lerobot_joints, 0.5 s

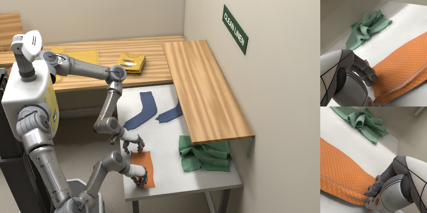R joints 26 62 -68 129 6 -69 84, 501 -247 792, 3 0 -100, 100 1 3, 0, tips 17 40 135, 26 53 135, 6 54 136, -11 51 131. L joints 64 25 -101 117 19 -92 118, 493 -38 792, 3 0 -100, -100 -1 -3, 44, tips 14 -21 134, 25 -80 136, 7 -81 135, -11 -81 131. Torso joints 729. Base. Camera 443 -1324 2194, 12 76 -64, 99 -15 0
{"right_j1.pos": 25.9, "right_j2.pos": 62.2, "right_j3.pos": -68.0, "right_j4.pos": 128.9, "right_j5.pos": 5.8, "right_j6.pos": -69.0, "right_j7.pos": 84.1, "right_grip.pos": 0, "right_thumb_x.pos": 16.7, "right_thumb_y.pos": 40.1, "right_thumb_z.pos": 135.4, "right_index_x.pos": 26.0, "right_index_y.pos": 52.7, "right_index_z.pos": 135.3, "right_middle_x.pos": 6.1, "right_middle_y.pos": 53.6, "right_middle_z.pos": 135.9, "right_ring_x.pos": -11.1, "right_ring_y.pos": 51.5, "right_ring_z.pos": 131.5, "left_j1.pos": 63.7, "left_j2.pos": 24.6, "left_j3.pos": -101.0, "left_j4.pos": 117.3, "left_j5.pos": 18.6, "left_j6.pos": -91.8, "left_j7.pos": 118.3, "left_grip.pos": 42, "left_thumb_x.pos": 13.6, "left_thumb_y.pos": -20.5, "left_thumb_z.pos": 134.2, "left_index_x.pos": 24.8, "left_index_y.pos": -80.5, "left_index_z.pos": 135.5, "left_middle_x.pos": 6.5, "left_middle_y.pos": -80.5, "left_middle_z.pos": 135.3, "left_ring_x.pos": -11.2, "left_ring_y.pos": -81.0, "left_ring_z.pos": 131.3, "t1.pos": 728.6, "forward.pos": 0.0, "left.pos": 0.0, "turn_left.pos": 0.0}

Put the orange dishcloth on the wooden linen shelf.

{"right_j1.pos": 25.9, "right_j2.pos": 62.2, "right_j3.pos": -68.0, "right_j4.pos": 128.9, "right_j5.pos": 5.8, "right_j6.pos": -69.0, "right_j7.pos": 84.1, "right_grip.pos": 0, "right_thumb_x.pos": 19.5, "right_thumb_y.pos": 65.0, "right_thumb_z.pos": 125.7, "right_index_x.pos": 21.5, "right_index_y.pos": 39.6, "right_index_z.pos": 130.2, "right_middle_x.pos": 5.8, "right_middle_y.pos": 46.6, "right_middle_z.pos": 132.5, "right_ring_x.pos": -11.1, "right_ring_y.pos": 51.4, "right_ring_z.pos": 131.5, "left_j1.pos": 62.3, "left_j2.pos": 23.5, "left_j3.pos": -101.8, "left_j4.pos": 114.8, "left_j5.pos": 17.2, "left_j6.pos": -90.6, "left_j7.pos": 118.4, "left_grip.pos": 43, "left_thumb_x.pos": 13.8, "left_thumb_y.pos": -20.6, "left_thumb_z.pos": 134.3, "left_index_x.pos": 24.8, "left_index_y.pos": -80.3, "left_index_z.pos": 135.5, "left_middle_x.pos": 6.5, "left_middle_y.pos": -80.7, "left_middle_z.pos": 135.4, "left_ring_x.pos": -11.2, "left_ring_y.pos": -81.0, "left_ring_z.pos": 131.3, "t1.pos": 728.6, "forward.pos": -0.1, "left.pos": 0.0, "turn_left.pos": 0.0}
